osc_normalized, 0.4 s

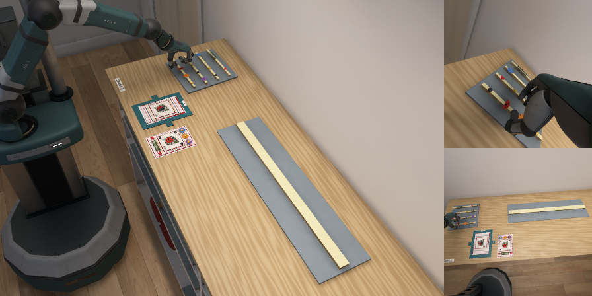R -13 637 43, 0 -1 -100, -10 100 -1, 16, tips 18 25 107, 17 69 108, 6 43 74. Base. Camera 1320 181 1063, -62 29 -73, 43 90 0

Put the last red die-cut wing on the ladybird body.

[-0.069, 0.004, -0.136, 0.007, -0.002, 0.026, 0.66, 0.000, 0.000, 0.000, 0.000, 0.000, 0.000, 0.000, 0.000, 0.000, 0.000, 0.000, 0.000]
